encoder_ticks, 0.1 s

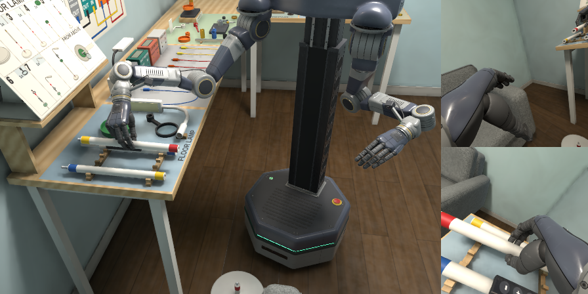R joints 24 61 10 48 36 -86 -45, 665 -346 910, 9 28 -95, 91 37 20, 19, tips 15 29 124, 24 63 125, 7 63 126, -10 41 57, -21 40 52. L joints 5 -22 61 111 92 -92 -56, 286 307 832, 40 -50 -77, -86 9 -50, 96, tips 15 12 123, 21 -106 124, 4 -106 125, -13 -107 122, -28 -104 102. Torso joints 515. Base. Camera 1308 442 1604, -66 -45 -60, -53 84 -5
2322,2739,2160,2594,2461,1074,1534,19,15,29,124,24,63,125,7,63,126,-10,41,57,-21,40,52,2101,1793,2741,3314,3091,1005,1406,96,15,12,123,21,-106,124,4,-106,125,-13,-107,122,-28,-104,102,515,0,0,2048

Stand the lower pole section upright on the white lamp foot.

2278,2654,2128,2806,2418,1038,1602,3,18,57,114,22,51,120,5,49,119,-10,41,57,-21,41,52,2101,1793,2741,3313,3091,1005,1406,96,15,12,123,21,-106,124,4,-106,125,-13,-107,122,-28,-104,102,515,0,0,2048
